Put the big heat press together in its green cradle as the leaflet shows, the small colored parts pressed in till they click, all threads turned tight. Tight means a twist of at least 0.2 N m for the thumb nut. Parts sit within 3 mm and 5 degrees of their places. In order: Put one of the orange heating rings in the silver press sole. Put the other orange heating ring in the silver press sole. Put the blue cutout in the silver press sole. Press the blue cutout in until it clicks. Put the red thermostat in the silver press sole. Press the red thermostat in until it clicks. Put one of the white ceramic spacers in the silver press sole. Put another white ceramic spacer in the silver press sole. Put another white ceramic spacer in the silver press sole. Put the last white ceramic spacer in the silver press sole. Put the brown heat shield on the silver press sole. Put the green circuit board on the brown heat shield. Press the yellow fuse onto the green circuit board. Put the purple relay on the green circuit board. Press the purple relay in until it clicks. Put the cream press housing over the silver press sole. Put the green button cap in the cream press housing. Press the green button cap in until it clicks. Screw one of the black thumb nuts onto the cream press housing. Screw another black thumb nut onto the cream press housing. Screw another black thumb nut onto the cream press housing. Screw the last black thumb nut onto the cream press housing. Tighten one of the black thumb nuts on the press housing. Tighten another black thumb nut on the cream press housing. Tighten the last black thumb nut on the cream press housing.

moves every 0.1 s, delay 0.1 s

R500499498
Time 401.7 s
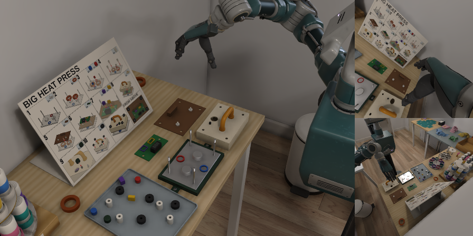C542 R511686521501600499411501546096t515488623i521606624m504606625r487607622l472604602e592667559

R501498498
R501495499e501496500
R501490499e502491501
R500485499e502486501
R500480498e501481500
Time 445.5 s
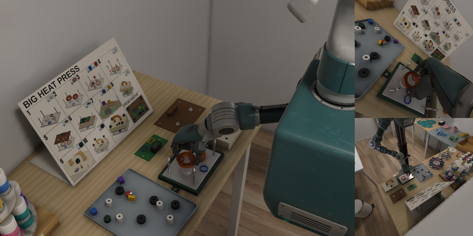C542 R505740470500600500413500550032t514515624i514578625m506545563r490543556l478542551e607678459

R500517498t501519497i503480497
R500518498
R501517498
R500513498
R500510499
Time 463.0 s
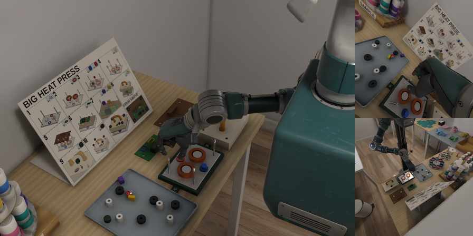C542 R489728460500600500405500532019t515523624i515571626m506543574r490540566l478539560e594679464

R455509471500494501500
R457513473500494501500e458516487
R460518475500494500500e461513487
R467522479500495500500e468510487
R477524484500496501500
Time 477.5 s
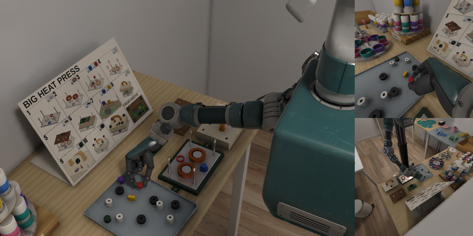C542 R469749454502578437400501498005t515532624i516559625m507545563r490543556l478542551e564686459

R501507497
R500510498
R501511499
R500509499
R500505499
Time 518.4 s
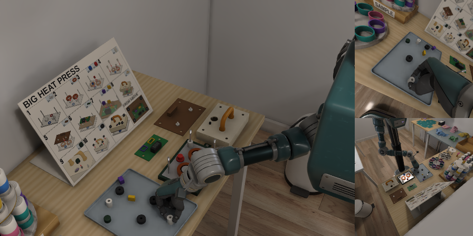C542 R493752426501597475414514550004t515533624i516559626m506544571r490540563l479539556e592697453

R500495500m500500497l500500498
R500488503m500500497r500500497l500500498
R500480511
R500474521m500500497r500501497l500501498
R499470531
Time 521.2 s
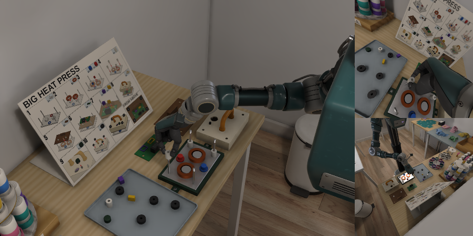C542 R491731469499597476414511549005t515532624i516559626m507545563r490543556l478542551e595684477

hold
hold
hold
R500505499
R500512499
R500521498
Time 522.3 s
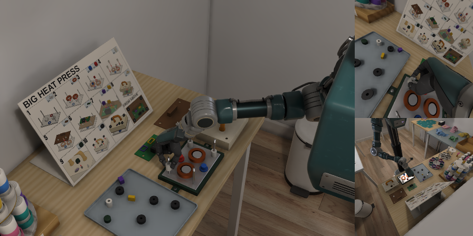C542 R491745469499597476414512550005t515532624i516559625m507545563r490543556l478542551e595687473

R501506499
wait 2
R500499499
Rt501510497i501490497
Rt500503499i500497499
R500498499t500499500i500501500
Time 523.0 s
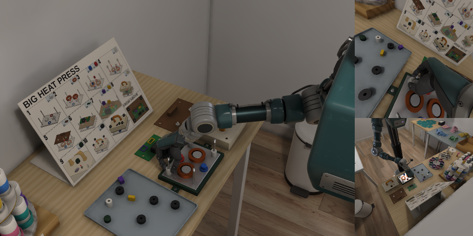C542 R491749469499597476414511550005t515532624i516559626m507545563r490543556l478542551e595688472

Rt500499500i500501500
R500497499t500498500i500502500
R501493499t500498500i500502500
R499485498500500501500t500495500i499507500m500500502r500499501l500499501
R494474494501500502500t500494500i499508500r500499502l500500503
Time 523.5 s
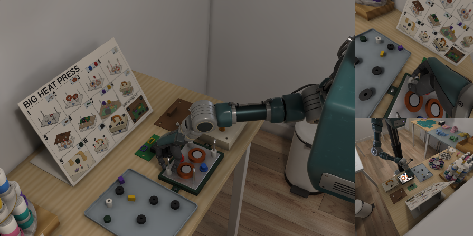C542 R491747469499597476414511550010t515529624i516562626m507545563r490543556l478542551e595688472

R487465489502500502500m500499507r500498506l501498505e491497505
R473469479502500503500m500499504r500499504l500499503e477501497
R462480472502500503500m500499507r500499507l501498504e465506487
R455495467502500503500m500500505e458509478
R453505467m500500505r500499503l501499503
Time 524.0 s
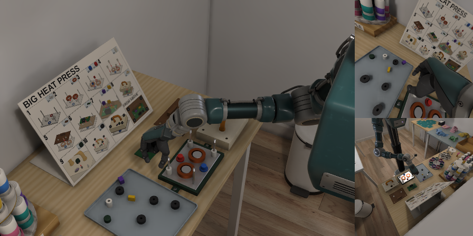C542 R476735459494598479414505550018t514524624i515570626m507543572r490540564l478539558e582689468

R454512467501500502500r500500502
R455513468502500503500r500500501
R458513470502500503500l500500501
R462512473
R472509480501500502500
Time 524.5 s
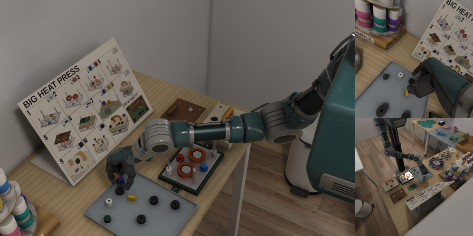C542 R455741445491598481413502550018t514523624i515570626m507543574r490540566l478539559e565690456

R483506487
R493502494
hold
hold
hold
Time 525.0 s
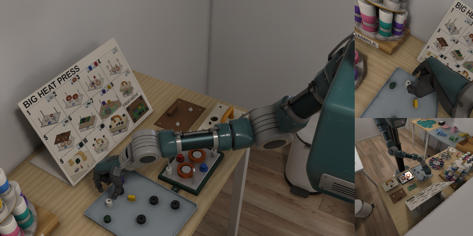C542 R448743441490598482413500550018t515523624i515570626m507543574r490540566l478539560e557689450

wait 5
R501500500
hold
hold
hold
R501503498
R501508498
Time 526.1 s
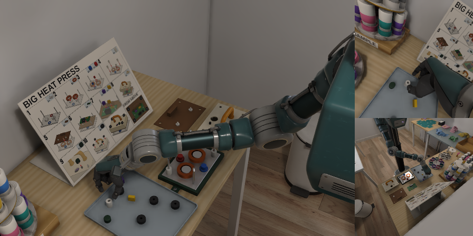C542 R449743441490598482413500550018t515523624i515570626m507543574r490540566l478539560e557689450

R502516498
R501520499
R501518499
R500512499
R501506499
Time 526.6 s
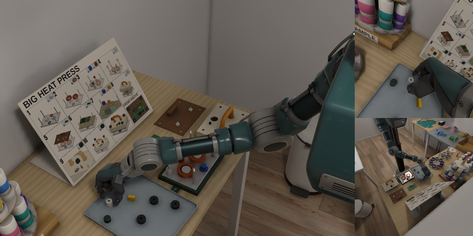C542 R449751441490598482413500550018t515523624i515570626m507543574r490540566l478539560e557689448

hold
hold
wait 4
R500500498t501505500i501493500
R499500497t500511500i501488500
Rt500511500i500493500
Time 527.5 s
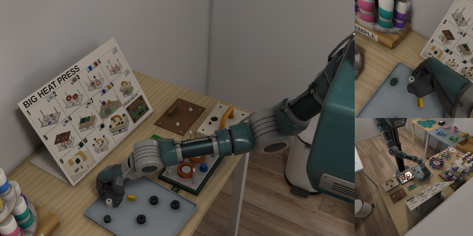C542 R449752440490598482413500550011t515528624i515564626m507543574r490540566l478539560e556690448

Rt500504500i500493499
Rt501500499
Rt501504498i502490497m500500499r500500498l501501499
Rt501511497i502487496m500500497r500500497l501500497
Rt501513496i502488496l501501497
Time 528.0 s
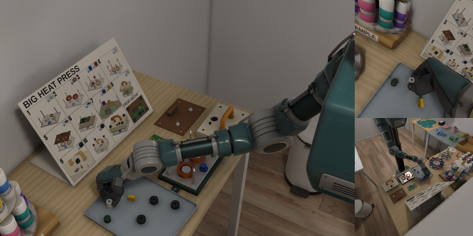C542 R449752440490598482413500550006t515530624i516559625m507544573r490540565l479539559e556689448

Rt501514496m500500497r500500497
R501498499i502488496m500500497r500500497l501501498
R503493499m500500497l500500498
R507487500m500500497r500500497l500500498e506500509
R518480504
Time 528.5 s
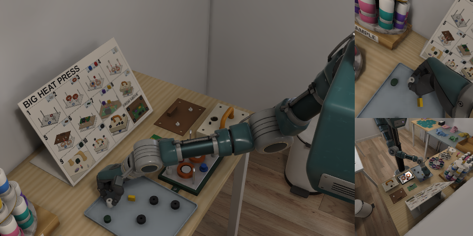C542 R450750440490598482413500550005t515531624i516558625m507544568r490540561l479540555e558690449

R530475508m500500497r500501497l500501498
R542473511
R548473512m500500497r500501498l500501498
R551476513
R551477513
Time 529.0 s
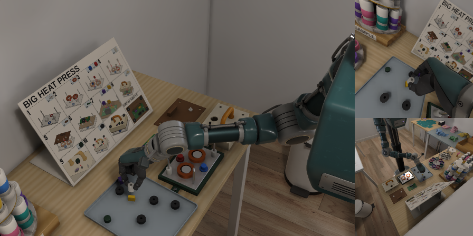C542 R467738446489598482414500550005t515531624i516558625m507544565r490541557l478541552e573692457

R551478513m500501498r500501499l500501499
R552478514e547490525
R552480514e548486525
R552482514e549483524
R550486513e548480520
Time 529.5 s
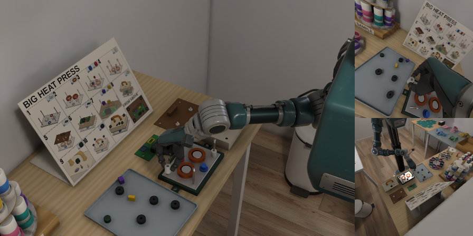C542 R494727453489598482413499550005t515531624i516558625m507545562r490542556l478542551e598689469

R545492511
R531500507
R516506504
R505506501
hold
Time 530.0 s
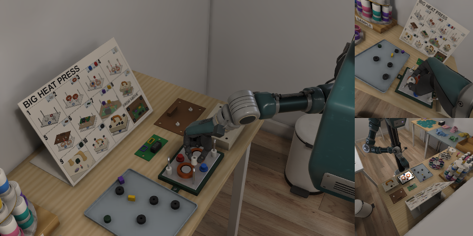C542 R510726458489598482413500550005t515531624i516558625m507545562r490542556l478542551e617682475

hold
hold
hold
Rt503513497r499501499
hold
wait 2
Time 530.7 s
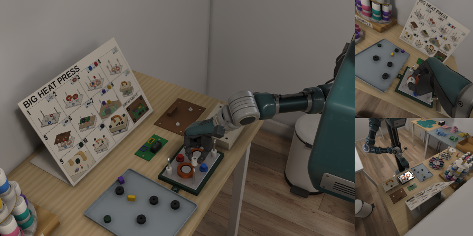C542 R510726458490598482413500550005t516532624i516559626m507545562r489543556l478542551e617682475

R500504499
R500509500t501511497i502490497
R500511500t500507498i501493498
R500510500t500505498i501495498m499500502r500500501l501499501
R500509499r500500502
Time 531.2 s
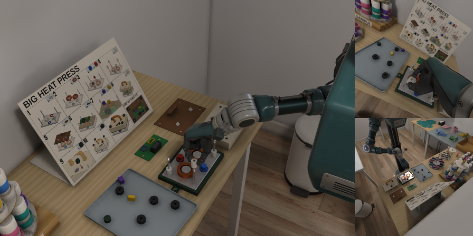C542 R510729459490598482413500550006t516531624i516559626m507545562r489543556l478542551e617682474

R500507499m500499503r500499502l501499502
R500504499
hold
hold
hold
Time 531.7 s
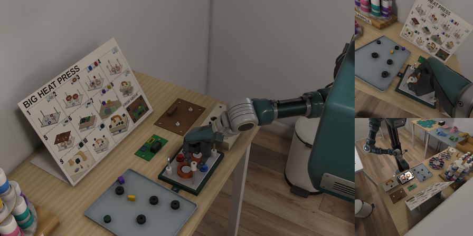C542 R510732459490598482413500550006t515531624i516559625m507544566r490542558l478541553e617683474

R501505498
R501512498
R501521498
R500526499
R500528499
R500526499
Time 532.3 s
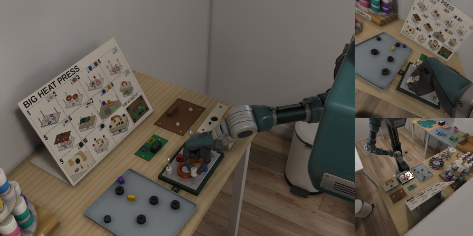C542 R510741459490598482413500550006t515531624i516559625m507544566r490542558l478541553e617685470

R501519499
R500512499
R500506499
hold
hold
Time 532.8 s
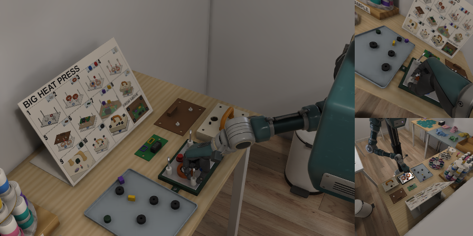C542 R510748459490598482413500550006t515531624i516559625m507544566r490542558l478541553e617687468

hold
Rt500503499i500497499
R500498499t500501500i500499500
Rt500499500i500501500
Rt500498500i500502500
R501496499t500498500i500502500
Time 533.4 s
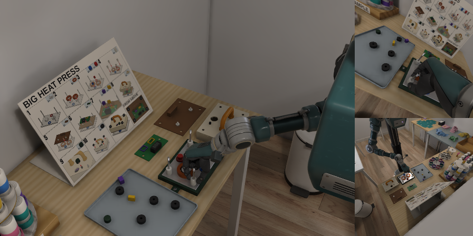C542 R510748459490598482413500550008t515529624i516561626m507544566r490542558l478541553e617687468

R501492499t500497500i500503500
R501487499t500497500i499506500m500500502r500500502l500500502
R500483499r500500503e501494509
R500484499m500500502r500500504l501498503
R500489498m500500502r500500503l501498503
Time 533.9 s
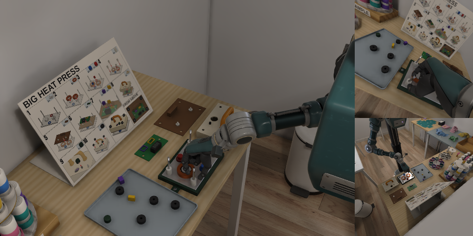C542 R510743459489598482413500550014t515526624i515567626m507544567r490542560l478541555e617685470

R500494498l501498503
Rm499500502r500500502l500500502
Rm499500502r500500502l500500502
R501500499m500500502
Rm500499504r500499501
Rt500496501i500505501m500499507r500499501
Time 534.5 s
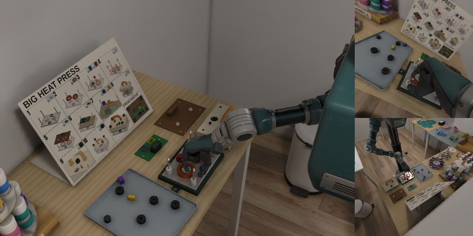C542 R510741459490598482413500550015t515526624i515568626m506544570r490542565l478539559e617685471

R500500499t500484503i501517502m499503523
Rt500472501i504528500m498524543r500499501
Rt500468498i507527499m499555545
Rt500477497i506521497m501554528
Ri505511498m502539508
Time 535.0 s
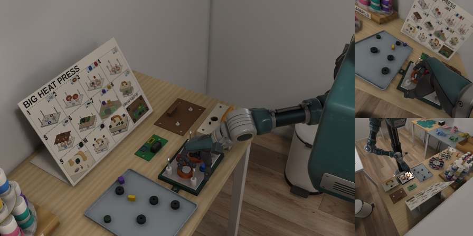C542 R510741459490598482413500550066t515500626i519595627m504566617r490540566l478539559e617685471

Rm501517500
hold
hold
R501494499t500505501i500496501m500499500
R500487501t500511501i500490501m500493500
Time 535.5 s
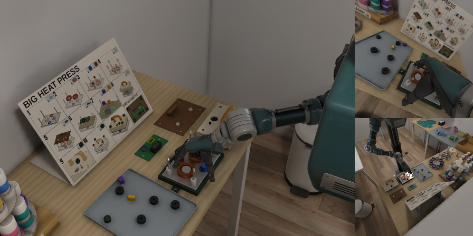C542 R510741459490598482413500550096t515488623i524606624m506606625r490540566l478539559e617684471

R498477511501500499500t500515501i500485501m500488500
R495472522503500498500t500513500i500488500m500488500
R493474536505500497500t500512500i500489500m500488500
R491480545506501497500t500513500i500488500m500488500
R490487552505501497500t500514500i500488500m500488500
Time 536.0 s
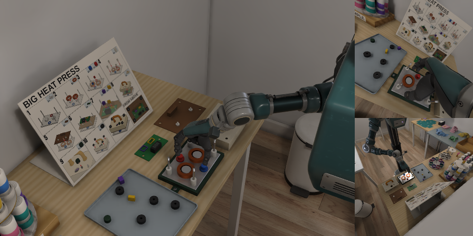C542 R508730470492599487413500550065t515508624i524586625m506589625r490540566l478539559e614679480

R489492553505500497500t500512500i500488500m500488500
R489494553505500497500t500510500i500488500m500488500
R489495552506500497500t500507500i500495500m500488500
R489496552506501497500t500502500i500495500m500495500
R490496553506500497500t500499500i500499500
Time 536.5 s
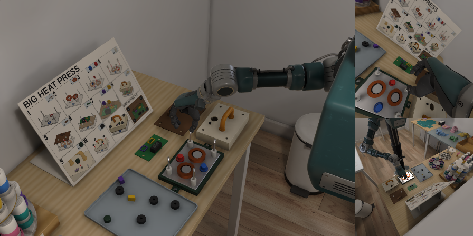C542 R503727495497600494414501550032t515524625i524570626m506572626r490540566l478539559e608673487

R490496553506500497500t501504499i500495499m500498499r500500499
R490497553506500497500t500502500i500499500m500498500r500501500
R489500551506501497500t500504499i500498499m500498499
R489505551506501497500t500499500i500501500m501499500r500500501
R489514548507501497500t500499500
